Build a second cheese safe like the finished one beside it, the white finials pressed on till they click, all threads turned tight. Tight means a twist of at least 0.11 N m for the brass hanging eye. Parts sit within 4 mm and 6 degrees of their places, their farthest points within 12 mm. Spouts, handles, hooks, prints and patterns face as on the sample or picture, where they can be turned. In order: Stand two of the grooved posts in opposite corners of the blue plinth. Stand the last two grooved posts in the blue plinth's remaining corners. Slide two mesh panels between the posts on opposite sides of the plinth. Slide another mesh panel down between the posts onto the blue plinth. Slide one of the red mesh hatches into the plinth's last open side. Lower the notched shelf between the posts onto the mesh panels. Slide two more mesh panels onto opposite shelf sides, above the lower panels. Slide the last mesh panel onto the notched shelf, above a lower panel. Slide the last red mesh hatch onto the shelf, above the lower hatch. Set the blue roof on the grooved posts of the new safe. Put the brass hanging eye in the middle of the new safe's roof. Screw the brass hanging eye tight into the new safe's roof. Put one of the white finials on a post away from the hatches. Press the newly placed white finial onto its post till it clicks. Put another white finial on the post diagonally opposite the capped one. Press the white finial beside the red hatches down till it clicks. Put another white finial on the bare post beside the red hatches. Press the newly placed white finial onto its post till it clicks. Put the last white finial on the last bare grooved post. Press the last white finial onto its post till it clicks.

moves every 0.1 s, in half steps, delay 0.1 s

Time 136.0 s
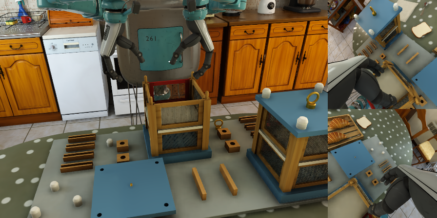C529 R473566433552583518421555473070t515504624i521589626m504589625e411518477 L515565432445583491418444486070t515496625i521411626m504411626e559525493

R499492454501526490500
R505494476500512496500
hold
R500500500
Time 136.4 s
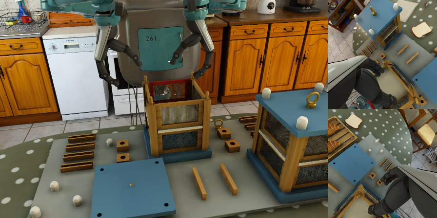C529 R472565425559580510421560487070t515504624i521589626m504589625e414520476 L515565432445583491418444486070t515496625i521411626m504411626e559525493

hold
B501499500
B508495500
B521487500
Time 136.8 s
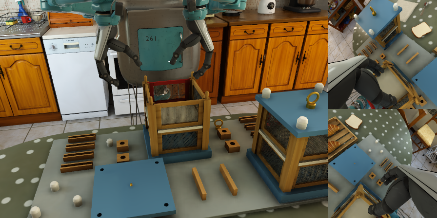C529 R472565425559580510421560487070t515504624i521589626m504589625e414520476 L515565431445583491418444486070t515496625i521411626m504411626e559525492

B531480501
B534479501
B527483501
B514492500
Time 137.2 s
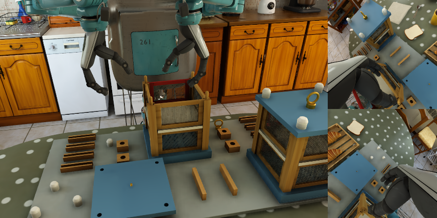C529 R466566409559580510421560487070t515504624i521589626m504589625e409520463 L509566416445583491418444486070t515496625i521411626m504411626e554525480

hold
B499501500
B500499500
B502498500
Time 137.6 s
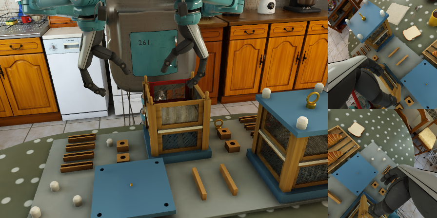C529 R466565408559580510421560486070t515504624i521589626m504589625e407520459 L509565415445583491418444486070t515496625i521411626m504411626e552525476

B503498500
B504498500
B505497500
B506496500
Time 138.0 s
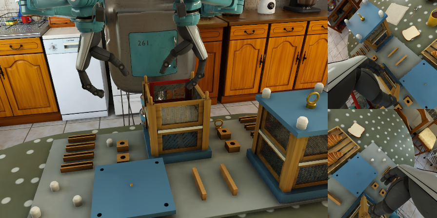C529 R465565407559580510421560487070t515504624i521589626m504589625e407520458 L508565414445583491418444486070t515496625i521411626m504411626e552525475

B506496500
B506496500
B507496501
B508495501
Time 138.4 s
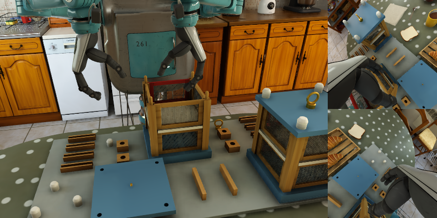C529 R464565404559580510421560487070t515504624i521589626m504589625e406520455 L507565410445583491418444486070t515496625i521411626m504411626e550525472

B508495500
B508495500
B508495500
B509494500
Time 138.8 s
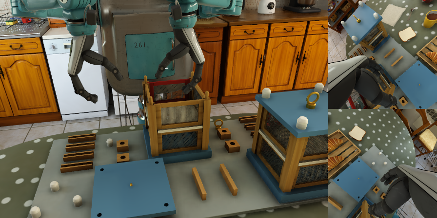C529 R462565399559580510421560486070t515504624i521589626m504589625e404520450 L505565406445583491418444486070t515496625i521411626m504411626e549525467

B509494500
B509494500
B509495500
B509495500
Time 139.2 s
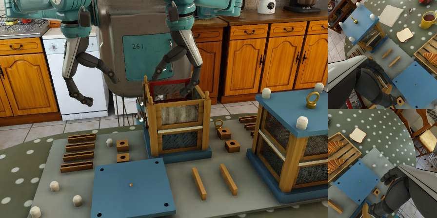C529 R460565395559580510421560487070t515504624i521589626m504589625e402520446 L503565402445583491418444486070t515496625i521411626m504411626e547525464

B508495500
B508494501
B508494501
B508495500
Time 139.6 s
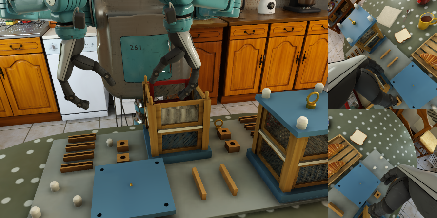C529 R459565391559580510421560486070t515504624i521589626m504589625e401520442 L502565398445583491418444486070t515496625i521411626m504411626e545525459

B508496500
B507496500
B506496500
B506496500
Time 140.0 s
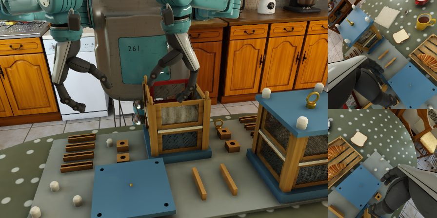C529 R457565387559580510421560486070t515504624i521589626m504589625e399520438 L500565394445583491418444486070t515496625i521411626m504411626e544525455

B506496500
B505497500
B504498500
B503498500
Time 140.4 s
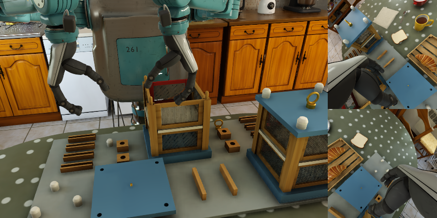C529 R456565385559580510421560486070t515504624i521589626m504589625e398520436 L499566392445583491418444486070t515496625i521411626m504411626e543525453

B502498500
B502499500
hold
hold
